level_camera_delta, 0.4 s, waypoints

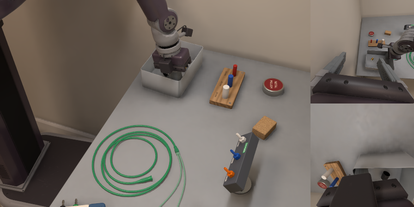R 36 809 875, 18 98 -9, -87 20 44, 0. L -22 568 1082, 75 63 -21, -43 22 -88, 94. Camera 843, -3 71 70, 100 4 0

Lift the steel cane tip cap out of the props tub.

R484504508500501500500 L500500499
